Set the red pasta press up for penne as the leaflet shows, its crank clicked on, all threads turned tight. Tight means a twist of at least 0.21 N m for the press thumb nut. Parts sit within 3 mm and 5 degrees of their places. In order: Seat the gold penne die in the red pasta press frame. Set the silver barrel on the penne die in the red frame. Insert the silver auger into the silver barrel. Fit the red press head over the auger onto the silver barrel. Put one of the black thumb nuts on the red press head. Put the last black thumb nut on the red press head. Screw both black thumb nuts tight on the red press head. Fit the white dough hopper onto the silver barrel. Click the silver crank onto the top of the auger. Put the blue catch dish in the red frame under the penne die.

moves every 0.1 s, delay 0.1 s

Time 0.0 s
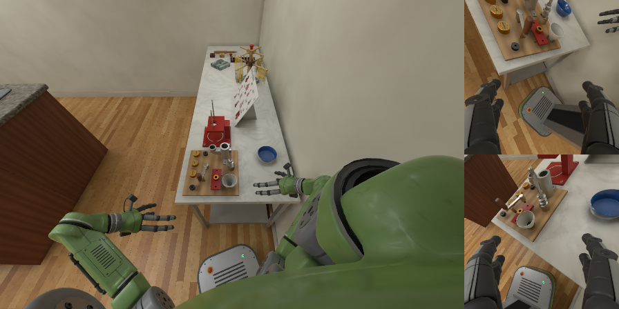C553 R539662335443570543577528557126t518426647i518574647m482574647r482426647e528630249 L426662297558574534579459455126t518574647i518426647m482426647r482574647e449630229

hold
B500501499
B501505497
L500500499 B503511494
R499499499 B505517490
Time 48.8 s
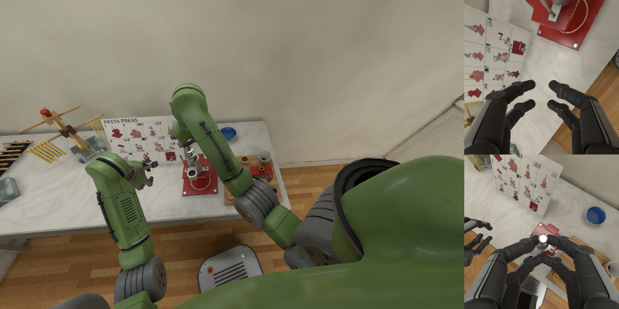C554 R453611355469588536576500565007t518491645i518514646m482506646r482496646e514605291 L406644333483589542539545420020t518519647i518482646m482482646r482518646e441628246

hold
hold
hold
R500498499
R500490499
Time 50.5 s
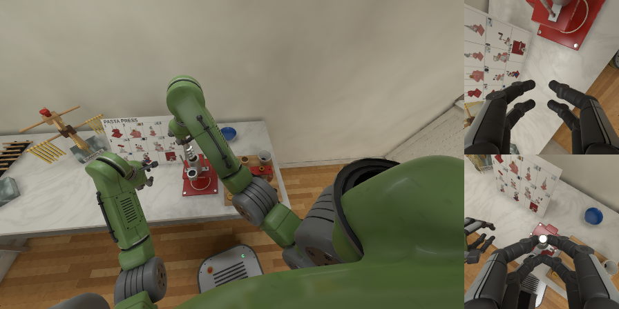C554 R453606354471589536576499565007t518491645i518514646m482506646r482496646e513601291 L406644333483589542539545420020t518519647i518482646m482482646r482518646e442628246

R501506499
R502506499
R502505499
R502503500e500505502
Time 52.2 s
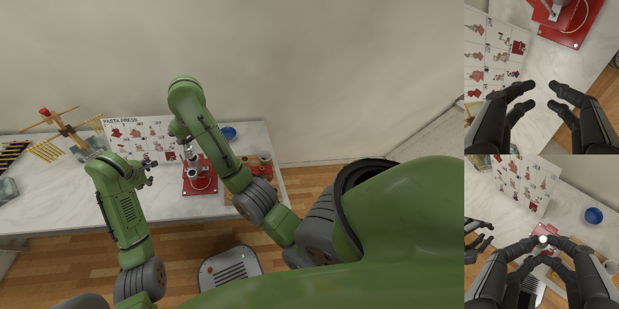C554 R454605354471589536576499565007t518491645i518514646m482506646r482496646e514601291 L406643333483589541539545420020t518519647i518482646m482482646r482518646e442627245

hold
hold
hold
hold
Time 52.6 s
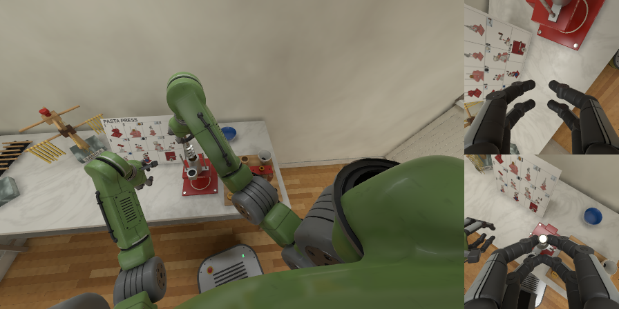C554 R454604354471589536576499565007t518491645i518514646m482506646r482496646e513600291 L406643333483589542539545420020t518519647i518482646m482482646r482518646e442627246

R501501500
R500504500
R500506499
R501505498501500501500
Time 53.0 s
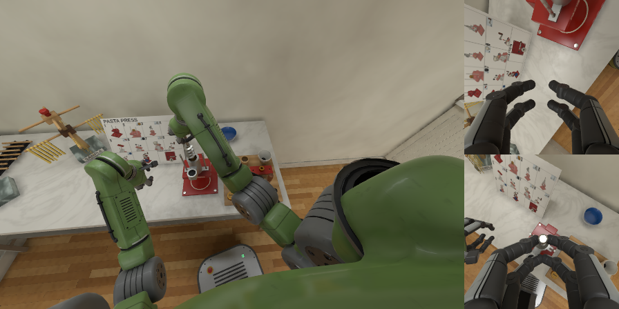C554 R454605355471589536576499565007t518491645i518514646m482506646r482496646e513600291 L406643333483589542539545420020t518519647i518482646m482482646r482518646e442627246

R501506499
R501506499
R502505499
R502505499
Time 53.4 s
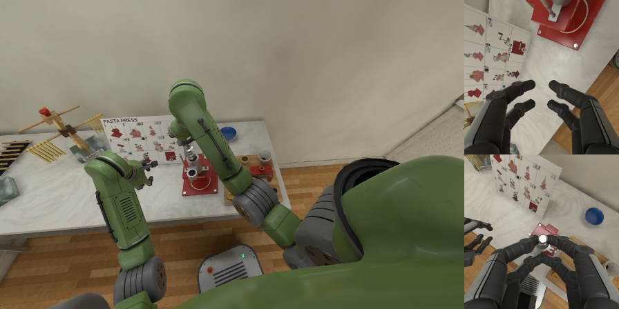C554 R454608355470588536576499565007t518491645i518514646m482506646r482496646e514603290 L406643333483589542539545420020t518519647i518482646m482482646r482518646e442627246

R503504500
R502503499
R502503499
R501505499
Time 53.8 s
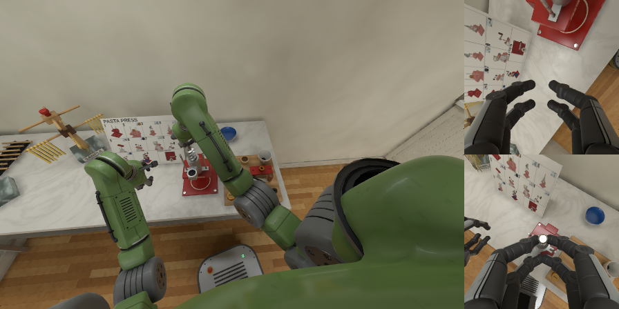C554 R454611355470588536576499565007t518491645i518514646m482506646r482496646e515605290 L406643333483589542539545420020t518519647i518482646m482482646r482518646e442627246

hold
hold
hold
R501507498
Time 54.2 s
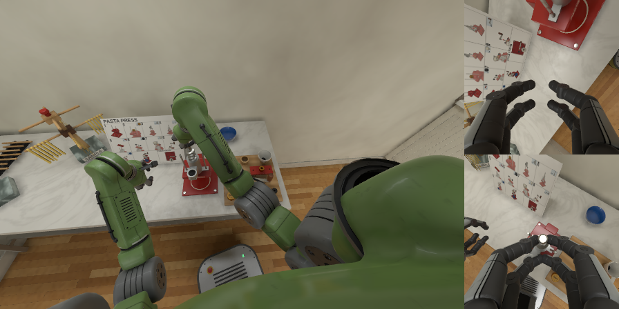C554 R454613355470588536576499565007t518491645i518514646m482506646r482496646e515606290 L406643333483589542539545420020t518519647i518482646m482482646r482518646e442627246

R502515498
R502520498
R501519499
R501520499
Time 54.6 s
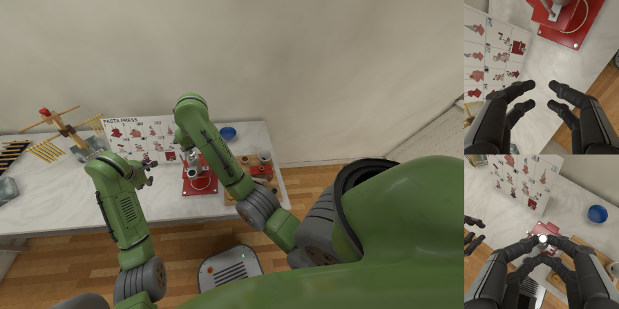C554 R454618355470588536576499565007t518491645i518514646m482506646r482496646e516609288 L406643333483589542539545420020t518519647i518482646m482482646r482518646e442627246

R501520499
R501520499
R501519499
R501516498
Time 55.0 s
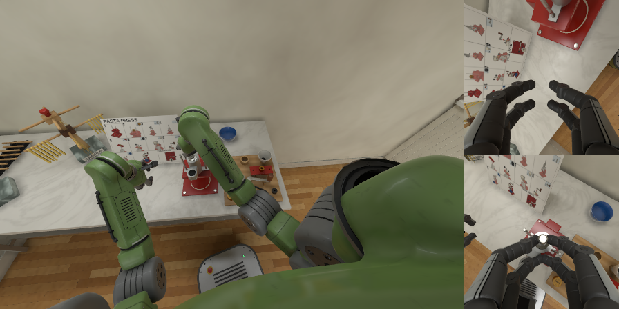C554 R454627355470588536576499565007t518491645i518514646m482506646r482496646e518614287 L406643333483589542539545420020t518519647i518482646m482482646r482518646e442627246

R501511498
R501505499
R502503499
hold
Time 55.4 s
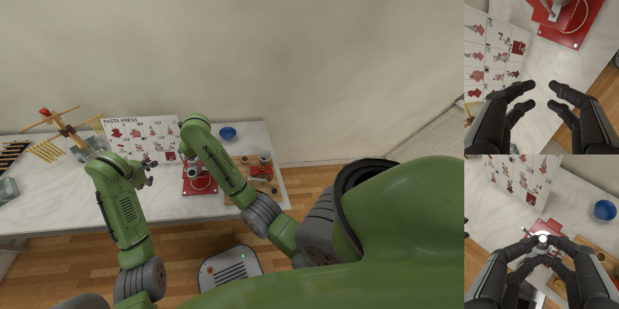C554 R454631355470588537576499565007t518491645i518514646m482506646r482496646e519616285 L406643333483589542539545420020t518519647i518482646m482482646r482518646e441627246

R501503499
R501504500499500499500t500518491i499471484m500473483r500529481
R501502499t500506497i500489496m500490495r500511495
R501500499t500499500i500500501m500501500r500499500
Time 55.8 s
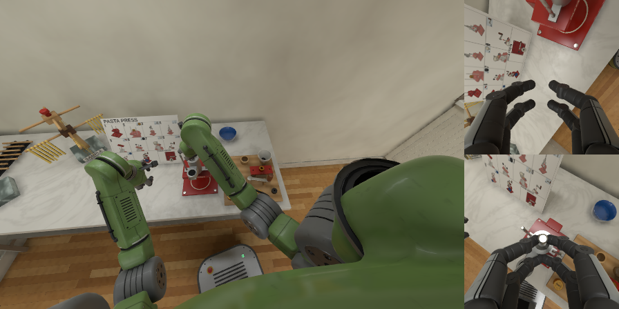C554 R454631355470588537576499565007t519491645i518514646m482506646r482496646e519616286 L406643333483589542539545420020t518519647i518482646m482482646r482518646e441627246

R501499499t500499500i500501500
R501497499t500499500i500502500m500501500r500498500
R501485499t500499499i500502499m500501499r500498499e494497506 Le500499500
R503472499501498499500t500495500i500505500m500506500r500494500
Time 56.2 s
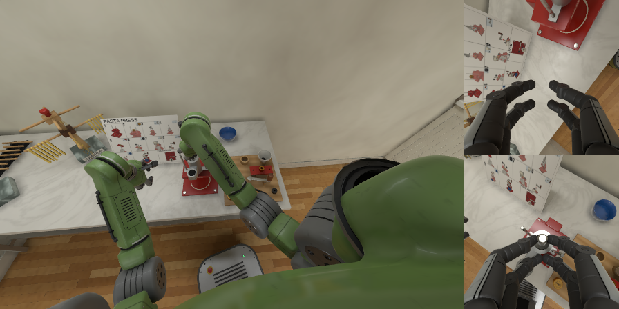C554 R454631355471589536576499565012t519488646i518516646m482508646r482494647e519616286 L406643333483589542539545420020t518519647i518482646m482482646r482518646e441627246

R515465502504490494500t500487500i500511500m500514500r500484500
R529470504506480489500t500489501i500509501
R541491507508471484500t500494501i500505500
R548515508509467481500i500500501
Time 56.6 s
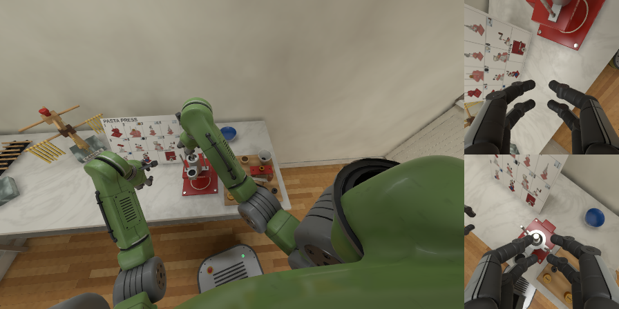C554 R460619356472589536566490575030t519478646i518524646m482518646r482482647e518611289 L406643333483589542540545420020t518519647i518482646m482482646r482518646e442627246

R549530508509465480500i500498500
R548533508508465481500r500499500
R547535507507465481500
R546535507507466481500
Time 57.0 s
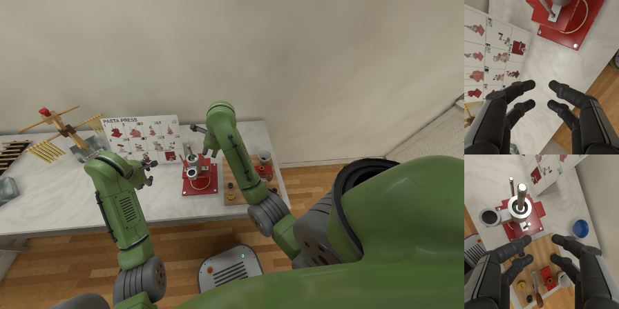C554 R479628360478591536519468593031t519477647i518524647m482522646r482478647e526618286 L406643333483589542539545420020t518519647i518482646m482482646r482518646e441627246

R546534507507466481500
R546534507506466481500
R546535508506465481500
R546534508505465481500
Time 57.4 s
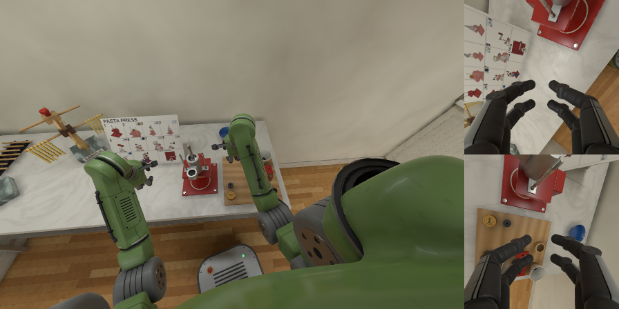C554 R498642363485592535465461585031t519477647i518524647m482522646r482477647e533628282 L406643333483589542539545420020t518519647i518482646m482482646r482518646e441627246

R546534507504465481500
R546533507504465481500
R546534507503465481500
R546534508503465481500
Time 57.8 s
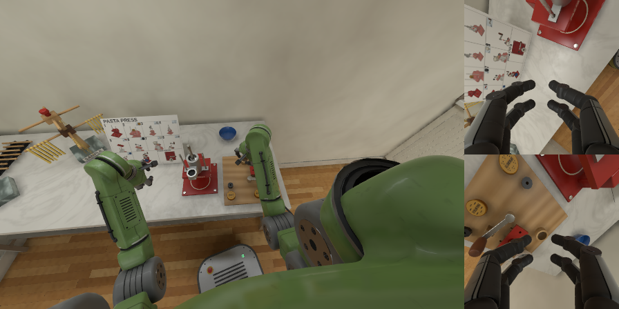C554 R516657366491593535421472554031t519477647i518524647m482522646r482477647e537635278 L406643333483589542539545420020t518519647i518482646m482482646r482518646e441627246

R545533507502466481500
R542531506502468482500
R533524505501474486500
R523517504501482490500
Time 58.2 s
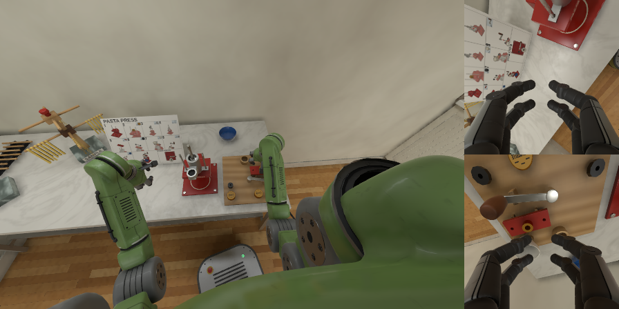C554 R537672370498594535400496506031t519477647i518523647m482522646r482477647e540641276 L406643333483589542539545420020t518519647i518482646m482482646r482518646e441627246

R512508501501490494500
hold
R500499499
hold
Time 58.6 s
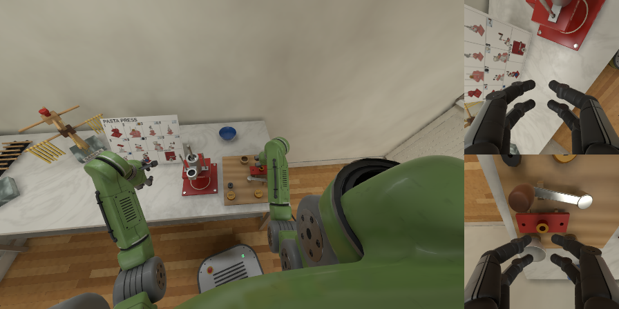C554 R541675371500593536400503493031t519477647i518523647m482522646r482477647e540641275 L406643333483589542539545420020t518519647i518482646m482482646r482518646e441627246

hold
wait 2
R499499500
hold
hold
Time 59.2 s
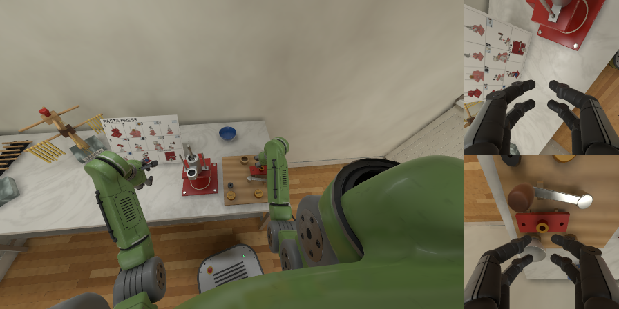C554 R541675371501593536400503493031t519477647i518523647m482522646r482477647e540641276 L406643333483589542539545420020t518519647i518482646m482482646r482518646e441627246

hold
R500505501495500500500
R500511502489500500500
R500515504486500501500
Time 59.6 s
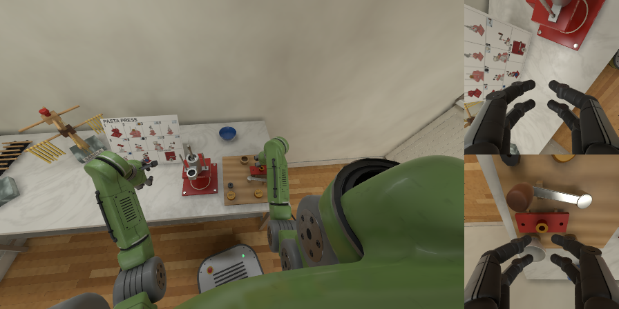C554 R541676371501594534400503493031t519477647i518523647m482522646r482477647e540641277 L406643333483589542539545420020t518519647i518482646m482482646r482518646e441627246

R500516505484500501500
R501517505484500500500
R501518505484500500500
R500520502488500500500
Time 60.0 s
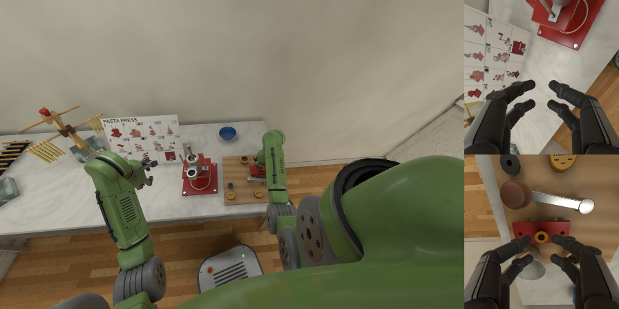C554 R541683373500599513400501493031t519477647i518523647m482522646r482477647e540638289 L406643333483589542539545420020t518519647i518482646m482482646r482518646e441627246

R500520501493500500500
R500519499497500500500
R500515499
R500509498
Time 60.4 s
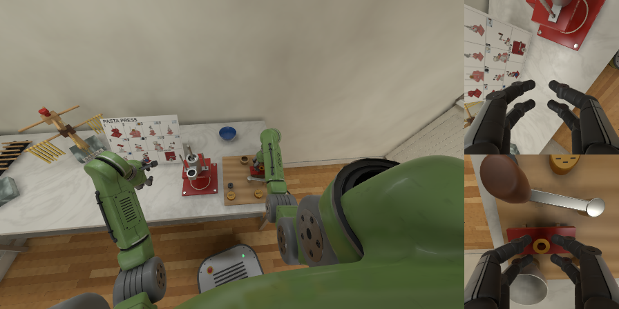C554 R541692373500600500400500492031t519477647i518523647m482522646r482477647e541636296 L406643333483589542539545420020t518519647i518482646m482482646r482518646e441627245

R500503499
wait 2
Rt500503500i500497500m500498500r500503500
Rt500505500i500495500m500496500r500505500
Rt500505500r500505500
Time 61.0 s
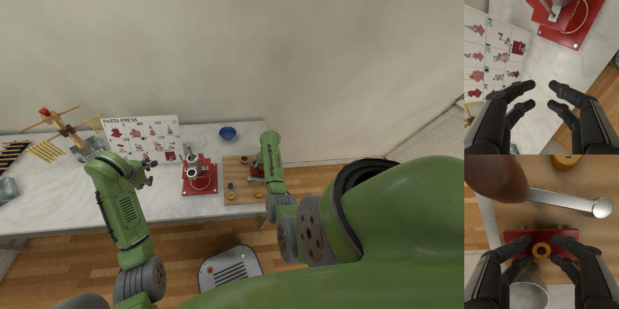C554 R541694373500600500400500492028t519478647i518522646m482522646r482478647e541636296 L406643333483589542539545420020t518519647i518482646m482482646r482518646e441627245

Rt500505500i500495500m500496500r500505500
Rt500505500i500495500m500496500r500505500
Rt500505500i500495500m500496500r500505500
Rt500505500i500495500m500496500r500505500
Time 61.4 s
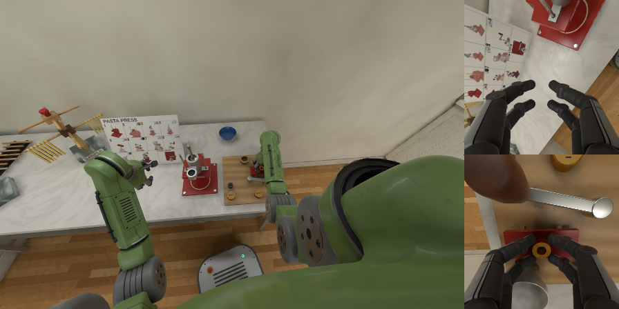C554 R541694373500600500400500492018t519484647i518517647m482518646r482483647e541636296 L406643333483589542539545420020t518519647i518482646m482482646r482518646e441627246

Rt500505500i500495500m500496500r500505500
Rt500505500i500495500m500496500r500505500
Rt500505500i500495500m500496500r500505500
Rt500505500i500495500m500496500r500505500
